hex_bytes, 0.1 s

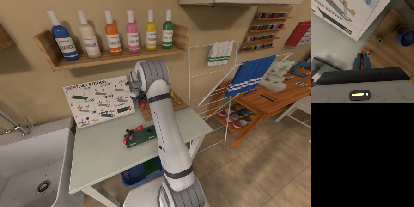R -129 562 667, 0 100 0, 45 0 89, 7. Base. Camera 660, 0 65 76, 100 0 0

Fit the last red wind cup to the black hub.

7C378F7DD7F180C9C2FFF800800800
